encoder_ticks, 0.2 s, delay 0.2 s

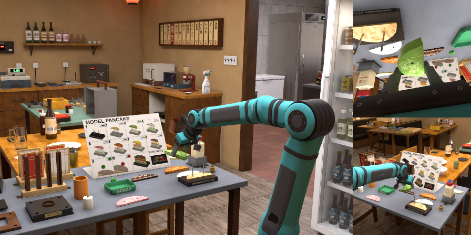R joints -9 -19 123 5 40 -7, 578 95 148, 58 15 -80, -24 97 1, 55. Base. Camera -963 861 645, 88 -43 -19, -44 -90 1
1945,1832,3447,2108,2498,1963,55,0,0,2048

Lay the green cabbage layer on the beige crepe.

2101,1857,3423,2428,2659,1353,45,0,0,2048
